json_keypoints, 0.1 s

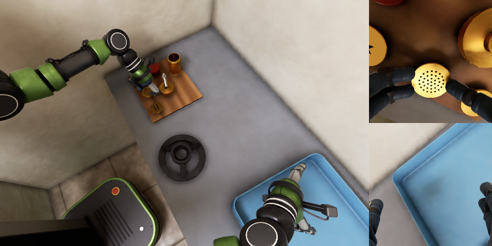R 656 -431 972, 57 -36 -74, -69 -69 -20, 126, tips 0 -75 146, 12 74 147, -12 74 147. L 590 185 828, 0 0 -100, 24 -97 0, 36, tips 0 27 129, 12 -26 131, -12 -27 131. Base. Camera 428 -285 1522, 24 34 -91, 75 -66 -5
{"right": {"points": [586.8, -388.3, 1060.7, 706.3, -380.8, 987.2, 604.9, -481.7, 957.2], "thumb": [0.0, -74.9, 145.6], "index": [11.5, 73.6, 146.7], "middle": [-11.5, 73.6, 146.7]}, "left": {"points": [589.8, 184.8, 947.7, 596.6, 157.7, 827.6, 583.1, 212.2, 827.7], "thumb": [0.0, 26.7, 129.3], "index": [11.5, -26.5, 130.6], "middle": [-11.5, -26.6, 130.5]}, "base": [0.0, 0.0, 0.000]}

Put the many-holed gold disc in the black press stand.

{"right": {"points": [586.4, -388.5, 1060.7, 705.9, -380.9, 987.3, 604.6, -481.8, 957.3]}, "left": {"points": [585.3, 164.1, 977.9, 589.9, 144.2, 857.8, 580.6, 184.5, 857.9], "thumb": [0.0, 22.9, 128.0], "index": [11.5, -23.6, 129.8], "middle": [-11.5, -23.6, 129.8]}, "base": [0.1, 0.0, 0.000]}
